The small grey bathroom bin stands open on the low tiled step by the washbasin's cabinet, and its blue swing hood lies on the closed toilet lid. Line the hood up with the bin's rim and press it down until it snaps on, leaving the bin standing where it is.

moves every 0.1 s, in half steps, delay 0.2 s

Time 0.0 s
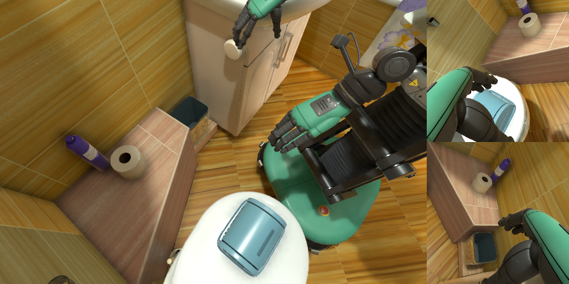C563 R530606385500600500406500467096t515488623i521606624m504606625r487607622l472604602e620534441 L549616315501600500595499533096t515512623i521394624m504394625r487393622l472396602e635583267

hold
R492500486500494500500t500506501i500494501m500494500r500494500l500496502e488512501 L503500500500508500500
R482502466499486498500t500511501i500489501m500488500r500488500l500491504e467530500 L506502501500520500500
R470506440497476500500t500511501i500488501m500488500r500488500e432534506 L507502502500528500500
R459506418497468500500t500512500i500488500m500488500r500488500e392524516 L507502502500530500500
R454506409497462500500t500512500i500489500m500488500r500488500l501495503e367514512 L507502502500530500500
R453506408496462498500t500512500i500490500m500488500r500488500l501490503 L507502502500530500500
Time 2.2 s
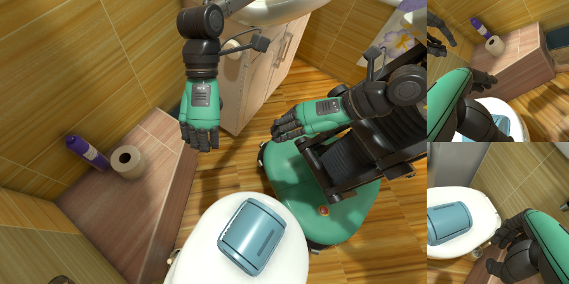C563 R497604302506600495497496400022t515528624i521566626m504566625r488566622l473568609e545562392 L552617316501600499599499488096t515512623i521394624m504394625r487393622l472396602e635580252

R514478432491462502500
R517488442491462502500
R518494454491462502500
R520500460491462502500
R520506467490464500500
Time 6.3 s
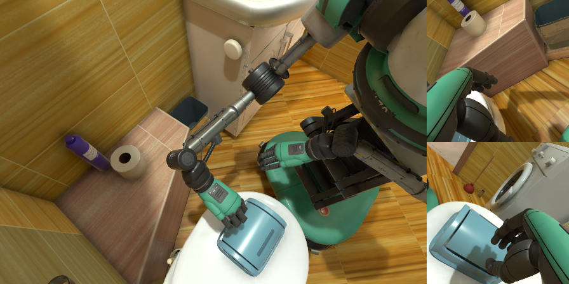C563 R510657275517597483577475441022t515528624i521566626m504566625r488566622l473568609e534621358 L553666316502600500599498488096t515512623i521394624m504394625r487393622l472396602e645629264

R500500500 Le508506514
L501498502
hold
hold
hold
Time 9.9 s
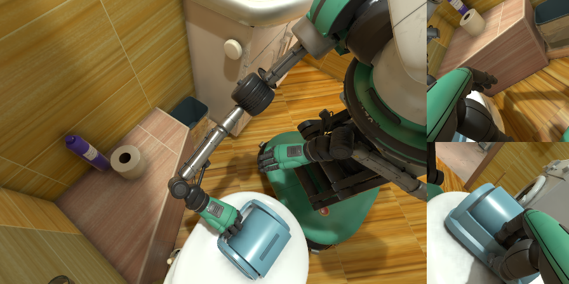C563 R511677271529593480583465457004t516536623i521557626m503553625r488551621l472552609e525622349 L552668316501600500599499488096t515512623i521394624m504394625r487393622l472396602e647633268

hold
hold
hold
R498494494500508500500
R496488488500518500500
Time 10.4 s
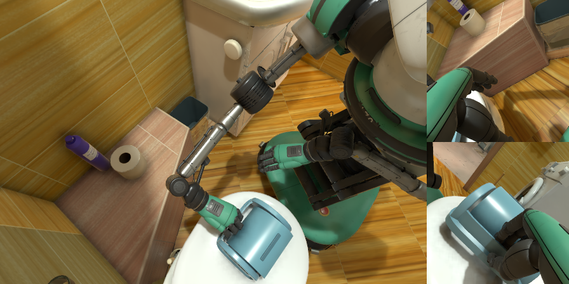C563 R511674271530593480583464457004t516536623i520557625m503553625r488551621l473552610e525622350 L552668316501600500599499488096t515512623i521394624m504394625r487393622l472396602e647633268

R494484485499528498500
R492482483499536498500
R491480482499538498500
R491480482499538498500
R490480483499538498500e514516535
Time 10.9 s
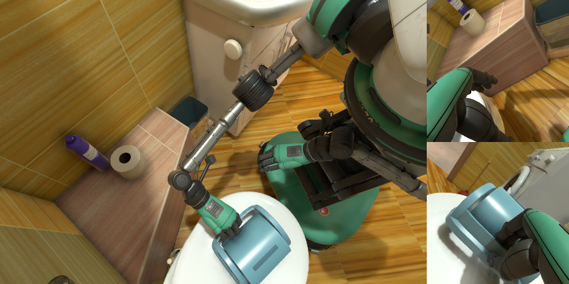C563 R509671267525593474571464439004t516536623i520557625m503553625r488551621l473552610e528626357 L552668316501600500599499488096t515512623i521394624m504394625r487393622l472396602e647633268

R491482484500538500500
R490482487500538500500
R490484487499540498500
R488484491499540498500
R490484493499538498500t499511497i500491497m501496499
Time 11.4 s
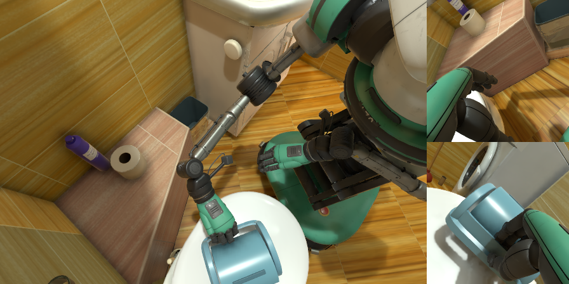C563 R506666262515593467546464419004t516536623i520557625m503553625r488551621l473552610e532631365 L552668316501600500599499488096t515512623i521394624m504394625r487393622l472396602e647633268

R489486496499538498500
R489486498500538500500
R490486503500538500500
R489488506499538498500t499511496r499500500
R487492510499538498500
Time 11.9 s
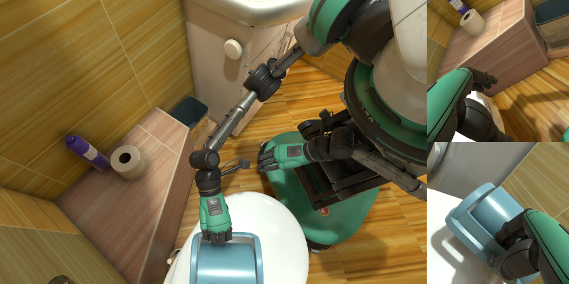C563 R503663261503593464514464408004t516536623i521557625m504553626r488551622l473552610e538634372 L552668316501600500599499488096t515512623i521394624m504394625r487393622l472396602e647633268

R486492515499540498500
R487494522502540499500
R486494528502540499500
R484498535499538498500
R482502543499538498500
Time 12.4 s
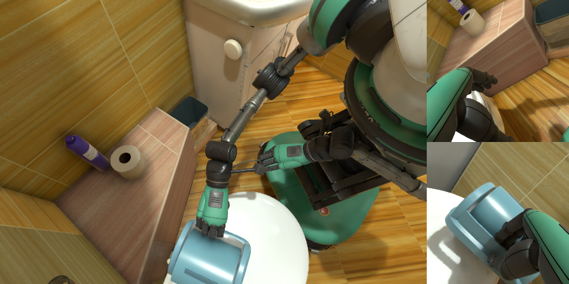C563 R500661264493593464484464408004t516536623i521557625m504553626r487552622l473552610e546638375 L552668316501600500599499488096t515512623i521394624m504394625r487393622l472396602e647633268

R482504556499538498500
R484506565499540498500
R484510572499540498500
R485510576502538499500t498511496r501497499
R487508580502538499500
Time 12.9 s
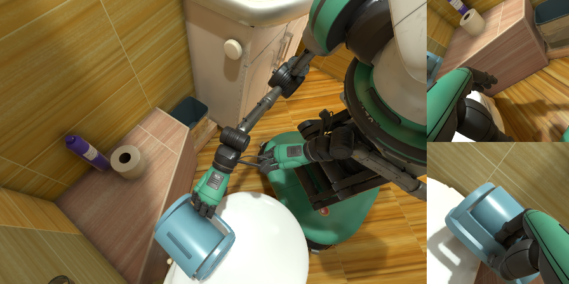C563 R495661277482593468453463420004t516536623i521557625m504553626r487552622l473552610e561642380 L552668316501600500599499488096t515512623i521394624m504394625r487393622l472396602e647633268

R490506580500540500500e561498524
R494506582500540500500e561494524
R494506585500538500500e556490525
R495504586500538500500e557488522
R498504587501538502500e559486516
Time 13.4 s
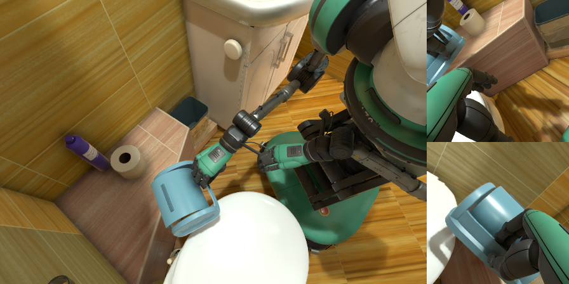C563 R492663298473593475427464442004t516536623i521557625m504553626r487551622l473552610e579642386 L552668316501600500599499488096t515512623i521394624m504394625r487393622l472396602e647634268

R499504588503538500500e552484519
R500502590503538500500e548482517
R501502592501540502500e541482522
R502502593501540502500e543480518
R502502593503538500500e536480521
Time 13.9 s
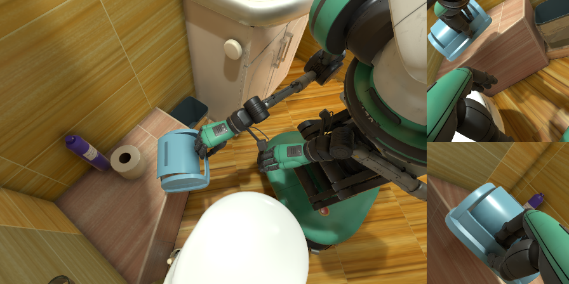C563 R491664324466593487411464473004t516536623i521557625m504553626r487551622l473552610e595637393 L552668316501600500599499488096t515512623i521394624m504394625r487393622l472396602e647634268

R505500594503538500500e537480512
R505504596503540500500e536480511
R504508599503540500500e528480514
R503514600503538500500e526484508
R500524603504536502500e522488506
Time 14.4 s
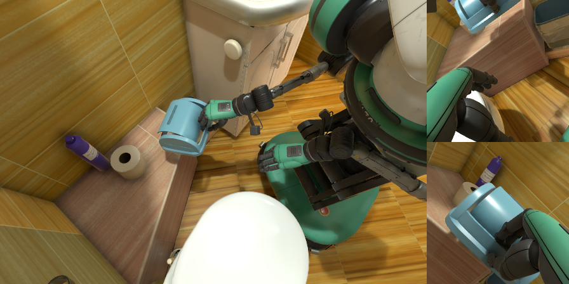C563 R492665350463593501407463506004t516536623i521557625m504553626r487551622l473552610e604631397 L552668316501600500599499488096t515512623i521394624m504394625r487393622l472396602e647633268

R497536600504534502500e509488516
R494548595505530504500t499512496i500490496r500499500e503494510
R489560588507524502500e500502497
R486570581507520502500e496508488
R482578569506514505500e488512487
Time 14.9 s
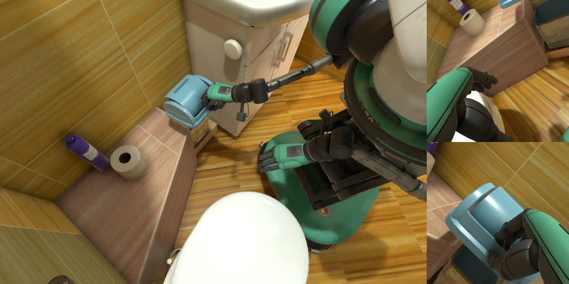C563 R491672374464592513413462530004t516536623i521557625m504553626r487551622l473552610e607629399 L552668316501600500599499488096t515512623i521394624m504394625r487393622l472396602e647633268

R482586556506506505500e480516487
R481586542505500504500e475520486
R483578530505498504500e474520485
R486558518505498504500e478514487
R492536509504498502500
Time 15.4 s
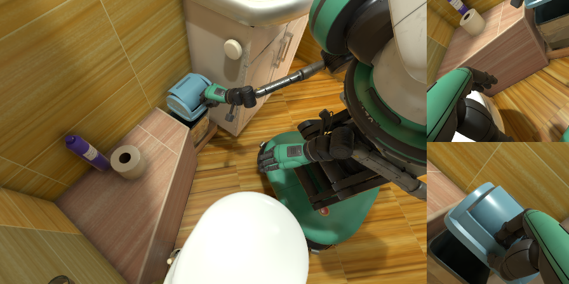C563 R486696393463590521417457536004t516536623i521557625m504553626r487551622l473552610e602633396 L552668316501600500599499488096t515512623i521394624m504394625r487393622l472396602e647634268

R495516504
hold
hold
hold
hold
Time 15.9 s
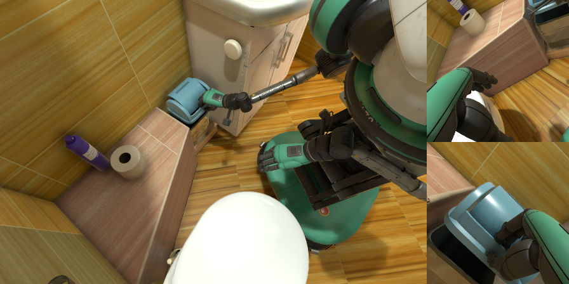C563 R485703395462590523417456534004t516536623i521557625m504553626r487551622l473553610e599634395 L552668316501600500599499488096t515512623i521394624m504394625r487393622l472396602e647633268

R500498500501500502500
R500496500
hold
hold
hold
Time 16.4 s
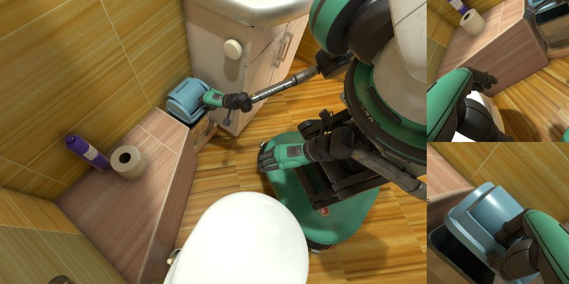C563 R485703395461589523417455534004t516536623i521557625m504553626r487551622l473553610e599634395 L552668316501600500599499488096t515512623i521394624m504394625r487393622l472396602e647633268

R495512496e488502507
R489528496501500502500e476508505
R482542496502500503500e464514499
R481552494504502502500e459518488
R483556498
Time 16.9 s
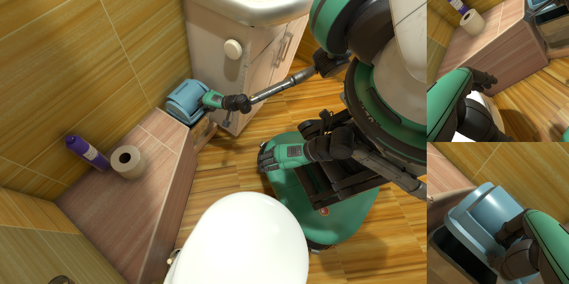C563 R484706394461589523418455534004t516536623i521557625m504553626r487551622l473553610e597635395 L552668316501600500599499488096t515512623i521394624m504394625r487393622l472396602e647633268

R489556498501500502500
R494544499
R499530498
R500516500
hold
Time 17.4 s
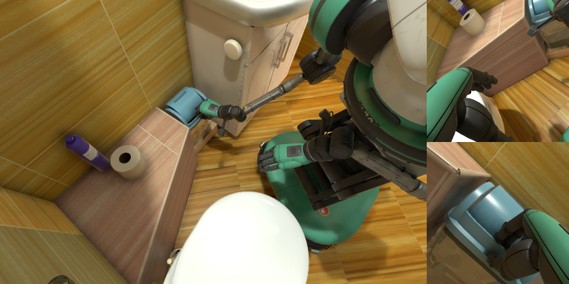C563 R480721394460588525418453534004t516536623i521557625m504553626r487551622l473553610e586639392 L552668316501600500599499488096t515512623i521394624m504394625r487393622l472396602e647634268

hold
hold
R501502502
R500506500500502500500t499509497i500493498m500498499
R500506500t500503499i500498499m500499499r500499500
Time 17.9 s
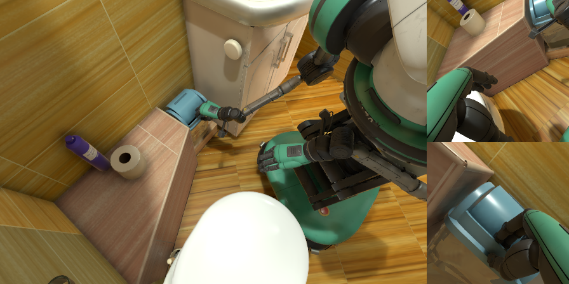C563 R480722394460588525418454534004t516536623i521557625m504553626r487551622l473553610e585639391 L552668316501600500599499488096t515512623i521394624m504394625r487393622l472396602e647634268

Rt500499500i500501500m500501500r500501500l500501500
Rt500498500m500501500r500502500l500502500
R502504499t499498500i500501500m500502500r500502500
Rt499497500i500501499m500502499r500503500l500503500
R502500499t499493501i500505500m500507500r500507500l500507500
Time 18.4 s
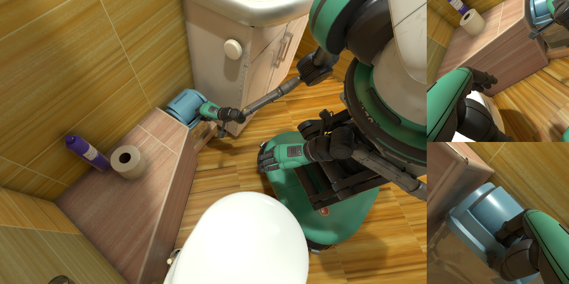C563 R480723394461588526418454534006t516535623i521559626m504555626r487552622l473554610e585640391 L552668316501600500599499488096t515512623i521394624m504394625r487393622l472396602e647634268

R503482500t499491501i500506500m500510500r501507499l500514500
R503456500t500495501m500508500r501510499l500507499
R506432501t500499501l500506499
R503418500500502497500
R492418506498506494500e522488516
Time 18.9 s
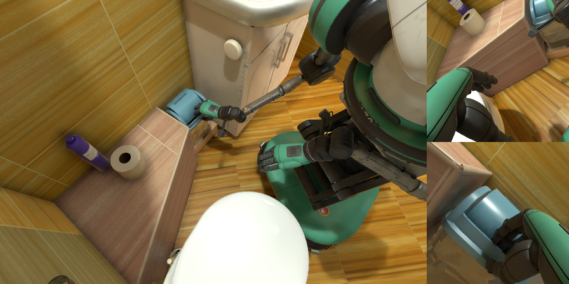C563 R480719394461588525418454534023t515527624i521565625m504565626r488561621l473566610e587639392 L552668316501600500599499488096t515512623i521394624m504394625r487393622l472396602e647634268

R479430508493512488500i500499500e496494515
R466456515487518482500
R458482517484522479500
R448500521483524478500
R445508524482522479500
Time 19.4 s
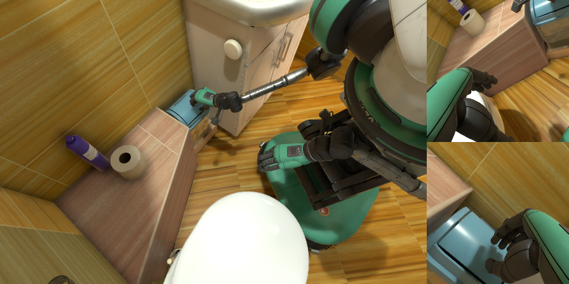C563 R476700396472593523419464546022t515528625i521565625m504566626r488566621l473568609e587638394 L552668316501600500599499488096t515512623i521394624m504394625r487393622l472396602e647633268

R449514526486516485500
R460516523491510492500
R478510514
hold
R498498501
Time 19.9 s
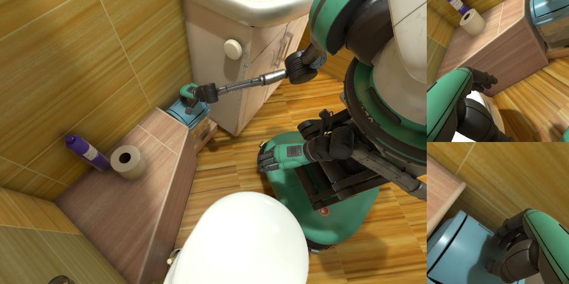C563 R464703402488598515423481561022t515528625i521565625m504566626r488566621l473568609e571640392 L552668316501600500599499488096t515512623i521394624m504394625r487393622l472396602e647633268

hold
R500500500
R501506502500502500500
R502512503
R501516502
R503518500
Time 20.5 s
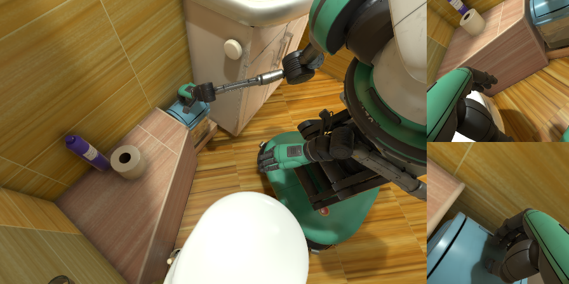C563 R463704403488598515424481562022t515528625i521565625m504566626r488566621l473568609e571640392 L552668316501600500599499488096t515512623i521394624m504394625r487393622l472396602e647633268

R506526498
R509536498i500501501
R509540498t500501500i499501500
R510548500
R510550500
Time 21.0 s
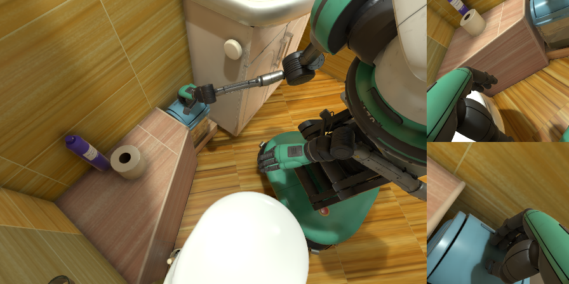C563 R463705403486598515424479562023t514527625i521564625m504565625r488566621l473568609e571640391 L553668316501600500599499488096t515512623i521394624m504394625r487393622l472396602e647633268

Rt502502499
Ri501502502
Rt502505499i501502501
Rt502509499i501499500m500498500
R510548503t502513497i500497499m500497499
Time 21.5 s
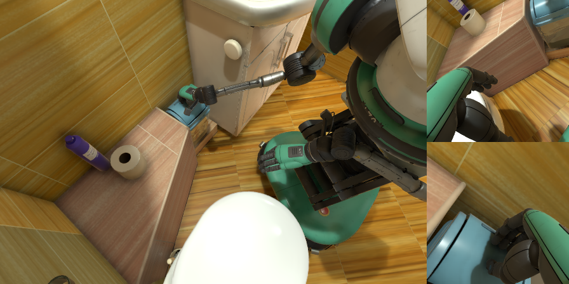C563 R463705403485598516424478561023t514527624i520565625m504566625r488566621l473568609e571640391 L553668316501600500599499488096t515512623i521394624m504394625r487393622l472396602e647633268

R507530502t502511498i500497500m500498500l500501500
R501504504t502504500i500500501m500501501r500502500l500502500e498498511
R496492505t501496501i500501501m500505501r500504500l500503500e495496514
R497486502t501493501i500502501l500503500
R499486498t500493500i500503500
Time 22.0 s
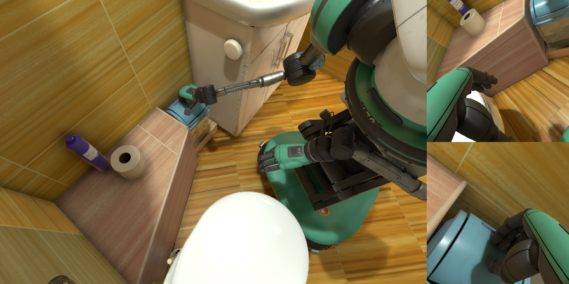C563 R464705403487598515424480562020t515531624i521566625m504565625r488567621l473569609e571640393 L552668316501600500599499488096t515512623i521394624m504394625r487393622l472396602e647634268

Rt500497500
hold
hold
hold
hold
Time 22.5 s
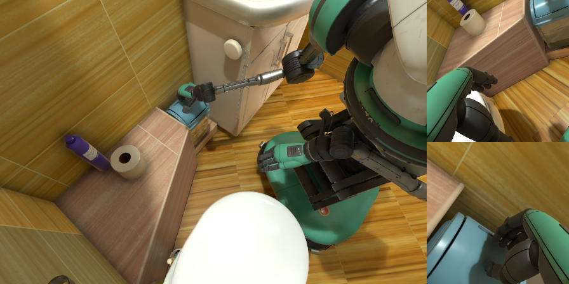C563 R463703403488598515424481562030t515524624i521569625m504569625r488570621l473572609e571640393 L552668316501600500599499488096t515512623i521394624m504394625r487393622l472396602e647634268

hold
R502502499
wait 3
R511486492t500496500i500504500m500504500r500504500l500504500
R526472481501498502500t500491500i500510500m500510500r500510500l500508500
R544464465502498503500t500486500i500514500m500515500r500513500l500514500
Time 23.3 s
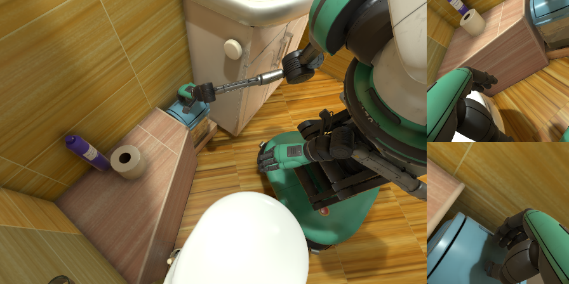C563 R464703403488598515424481562030t515524624i521569625m504569625r488570621l473572609e572640393 L552668316501600500599499488096t515512623i521394624m504394625r487393622l472396602e647634268

R557462452502498506500t500483500i500516500m500517500r500515500l500516500
R562468443503498508500t500482500i500517500m500517500r500517500l500515498e564496492
R563474440504498509500t500482500i500517500m500517500r500514500l500513496e558490504
R564482439504498512500t500484499i500513500m500516500r500517500l500512495e554486509
R563486438504496512500t500490498l499509495e548484511
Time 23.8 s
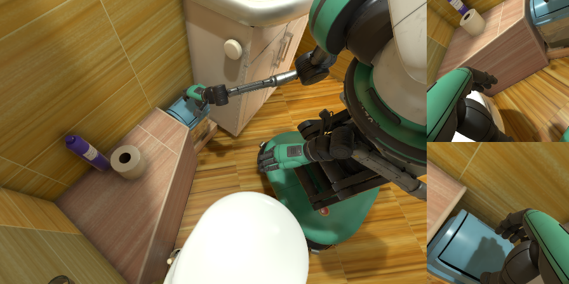C563 R475695392483597517423477560070t515505625i521590625m504590626r488589622l473592608e584640392 L552668316501600500599499488096t515512623i521394624m504394625r487393622l472396602e647634268

R553492448503496508500i500505499e536488508
R538496461502498506500e520490510
R522500479r500501500e507494510
hold
R502502499
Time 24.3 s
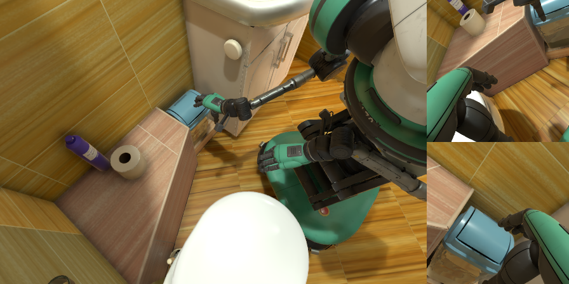C563 R489691377474595519424468557096t515488623i521605625m504606626r488606622l473601604e595636394 L552668316501600500599499488096t515512623i521394624m504394625r487393622l472396602e647633268

hold
hold
hold
hold
hold
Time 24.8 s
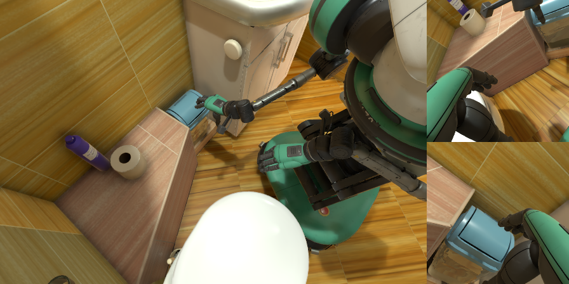C563 R490691377474595519424468557096t515488623i521605625m504606626r488607622l473601604e595636394 L552668316501600500599499488096t515512623i521394624m504394625r487393622l472396602e647633268

hold
hold
hold
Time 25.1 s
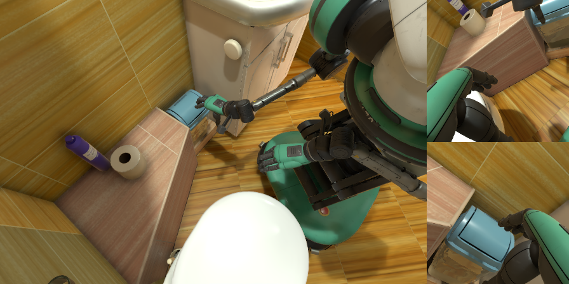C563 R490691377474595519424468557096t515488623i521605625m504606626r488607622l473601604e595636394 L552668316501600500599499488096t515512623i521394624m504394625r487393622l472396602e647633268

hold
hold
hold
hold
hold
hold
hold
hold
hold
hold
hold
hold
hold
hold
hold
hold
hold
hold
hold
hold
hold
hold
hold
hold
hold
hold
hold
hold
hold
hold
R500498500
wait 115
done
